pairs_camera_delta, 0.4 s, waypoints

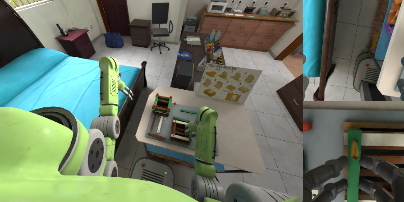R 276 221 708, 0 58 81, -98 -17 12, 12, tips 19 -13 146, 18 15 146, -18 13 146, -18 -15 146. L -213 -35 715, 0 58 81, 100 8 -5, 126, tips 18 74 147, 18 -74 147, -18 -74 147, -18 74 147. Base. Camera 776, 0 -58 -81

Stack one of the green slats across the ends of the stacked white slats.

R: position x=+0 y=+1 z=+1 rotation rx=+0.1 ry=+0.0 rz=+0.0 grip=+5 thumb thumb_x=+0 thumb_y=-3 thumb_z=+0 index index_x=+0 index_y=+3 index_z=+0 middle middle_x=+0 middle_y=+3 middle_z=+0 ring ring_x=+0 ring_y=-3 ring_z=+0 | L: position x=+0 y=+0 z=+0
